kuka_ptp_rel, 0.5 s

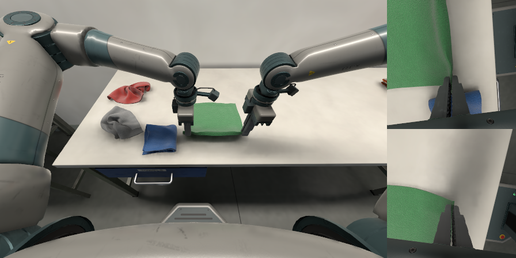R joints 122 44 -124 133 -80 67 -9, 447 -213 861, 0 0 -100, -100 0 0, 4. L joints 103 20 -98 123 97 -80 11, 449 22 861, 1 0 -100, -100 0 -1, 4. Torso joints 572. Base. Head 0 52. Camera 130 -1 1290, 61 0 -79, 0 -100 0

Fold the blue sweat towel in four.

R: PTP_REL {A1 -0.59, A2 0.01, A3 0.75, A4 0.34, A5 -0.29, A6 0.39, A7 0.70}
R: GRIP(0.0)
L: PTP_REL {A1 -0.11, A2 0.17, A3 -0.08, A4 0.44, A5 -0.22, A6 0.06, A7 0.29}
L: GRIP(0.0)
